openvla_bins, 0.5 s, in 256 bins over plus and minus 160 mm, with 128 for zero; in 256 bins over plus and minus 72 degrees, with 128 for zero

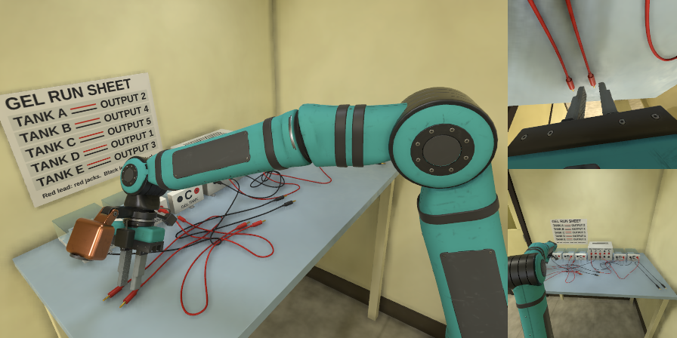R -264 239 666, -13 99 -7, 92 10 -37, 25. Camera 505, -7 -92 -40

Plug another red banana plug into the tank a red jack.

128 141 131 128 128 128 57
